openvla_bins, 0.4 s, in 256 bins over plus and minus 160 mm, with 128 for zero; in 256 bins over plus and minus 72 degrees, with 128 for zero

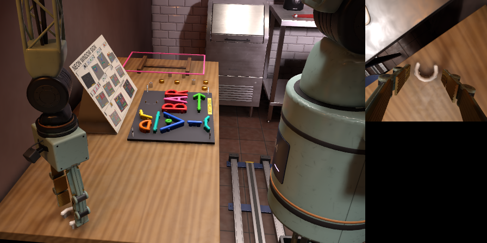R -290 224 927, -2 87 49, -68 -37 64, 85. Base. Camera 694, 2 -88 -48

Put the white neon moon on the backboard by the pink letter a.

128 136 132 128 128 128 124 128 128 128
